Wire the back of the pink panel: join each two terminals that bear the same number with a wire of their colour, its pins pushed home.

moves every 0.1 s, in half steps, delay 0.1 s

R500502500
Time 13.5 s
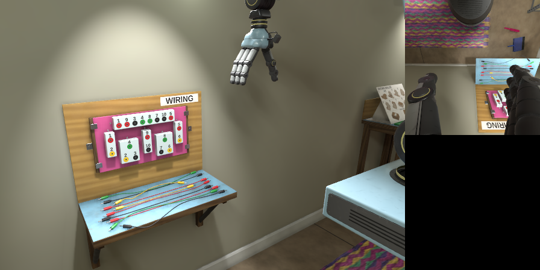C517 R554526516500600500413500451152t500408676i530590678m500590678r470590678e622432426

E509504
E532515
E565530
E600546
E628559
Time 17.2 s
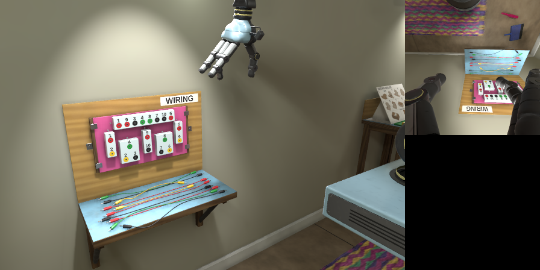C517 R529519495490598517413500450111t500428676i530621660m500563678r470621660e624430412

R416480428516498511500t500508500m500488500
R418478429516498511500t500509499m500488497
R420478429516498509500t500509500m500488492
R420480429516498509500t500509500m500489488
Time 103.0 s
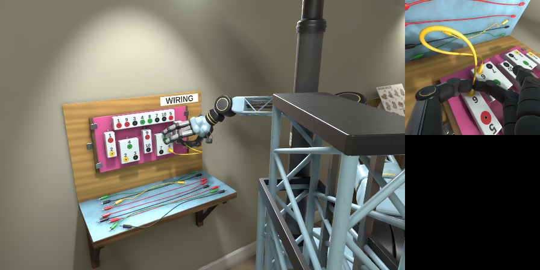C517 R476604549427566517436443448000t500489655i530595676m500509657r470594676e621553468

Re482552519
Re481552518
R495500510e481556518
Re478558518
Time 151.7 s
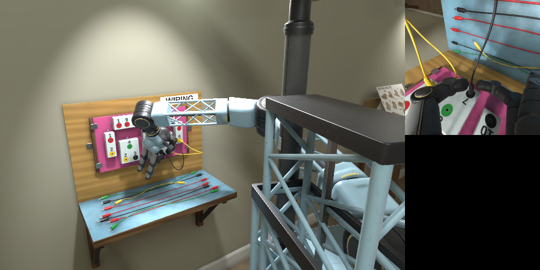C517 R459613536517581557429550450015t500480658i530622659m500518660r470622659e562554470

Rt500502500i500502498m500498500
R503500498t500505500m500495500
hold
Rt500504500m500495500
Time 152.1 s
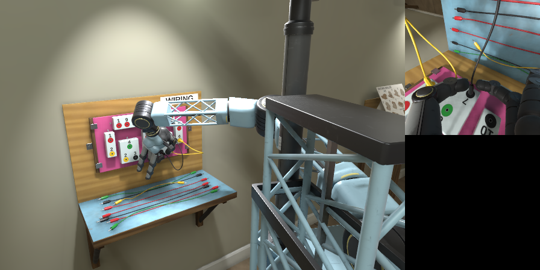C517 R459613536517580557429550450010t500482658i530622660m500515660r470624657e562554470

Rt500504500m500495500
R499500503t500504500m500495500
R499502506t500504500m500495500
R498504508t500500499m500498499
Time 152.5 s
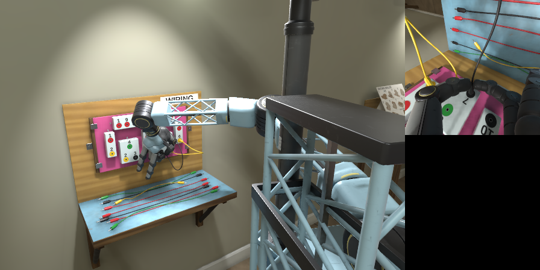C517 R459613536517581557429550450001t500486659i530621660m500511660r470625657e562554470

R496504512t500507495i500501499m500488493r500496504
R496504515t500513492i500497502m500479487r500493506
R496504515t500516490i500494505m500475483r500493506
R495504518i500493506r500492506
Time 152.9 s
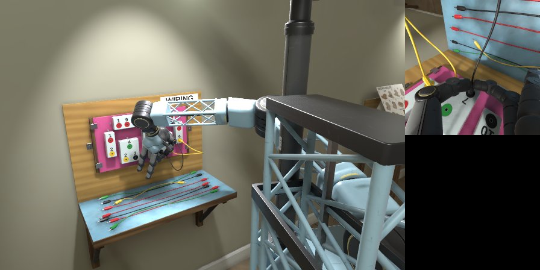C517 R458613537517581557429550450001t500486658i530617663m500510660r470620661e561555469

R495506518i500495504r500492506
Ri500495503r500492506
R496506512i500496503r500492505
Rr500492505
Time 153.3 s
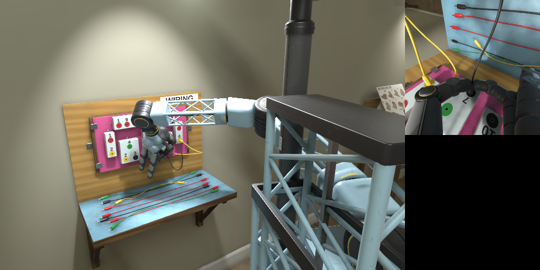C517 R458613538517580557429550450000t500487657i530609670m500510659r470611668e560555469

Rr500492505
R495504513i500501499r500492505
R489504512
R486504512
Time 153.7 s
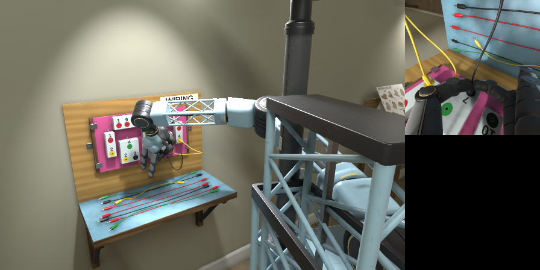C517 R458613538517580557429550450000t500487657i530607671m500510659r470601674e560555469

R486508512
R487512514
R491514516
R498516518
